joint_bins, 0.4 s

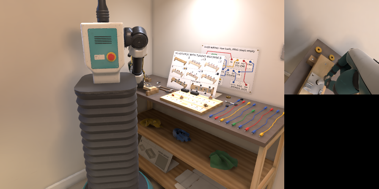R joints 23 -1 113 20 -103 -25, 492 -165 121, 0 0 -100, 82 57 0, 0, tips 15 37 124, 16 55 125, 6 45 63, -10 43 56, -22 42 50. Torso joints 394. Base. Camera -1090 -97 510, 93 -9 -35, -10 -100 -2

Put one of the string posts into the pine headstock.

119 128 131 126 145 130 0 128 128 128 128 128 128 128 128 128 128 128 128 128 128 128 128 128 128 128
